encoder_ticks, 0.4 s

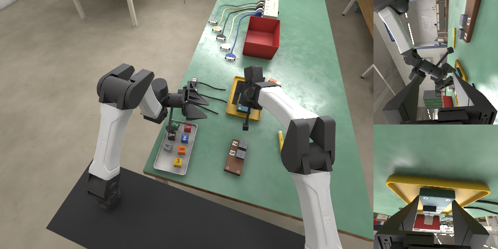R joints 27 64 49 31 104 19, 621 -40 18, 63 5 -78, -7 100 1, 75. L joints 2 46 123 -82 18 95, 452 108 123, 27 -96 2, -3 -2 -100, 75. Camera 20 24 693, 51 19 -84, 34 -94 0
2361,2776,2600,2400,3235,2264,75,2076,2570,3448,1116,2253,3126,75

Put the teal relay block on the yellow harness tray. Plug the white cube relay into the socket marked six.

2361,2679,2687,2414,3236,2264,75,2076,2570,3448,1116,2253,3126,75
